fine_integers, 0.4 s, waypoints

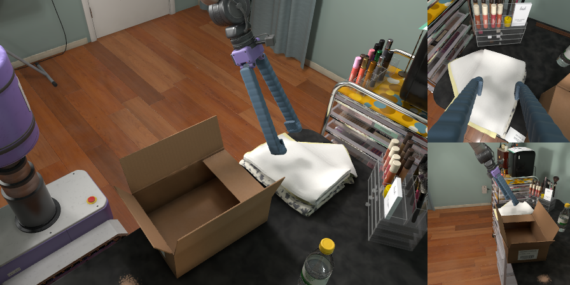R 678 -775 165, 16 -50 -85, -95 -32 1, 90. Camera -23 -1268 949, 46 55 -70, 77 -64 1
67826,-77467,16505,22268,-15984,6265,9035

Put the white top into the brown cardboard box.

67955,-78195,14727,22278,-15858,6429,9035
